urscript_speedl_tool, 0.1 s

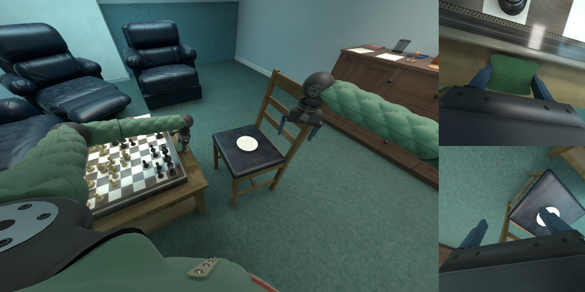R 320 414 471, 0 100 0, -95 0 31, 110. L -264 721 689, -30 94 -15, -45 -1 89, 76. Camera 1211, 0 72 70, 100 0 0

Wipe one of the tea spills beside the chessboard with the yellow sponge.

speedl(in_tool([0.000, -0.001, 0.000, 0.00, 0.00, 0.00]), a=5) # right
rq_move(0) # right
speedl(in_tool([-0.006, -0.172, 0.000, 0.00, 0.00, 0.00]), a=5) # left
rq_move(81) # left
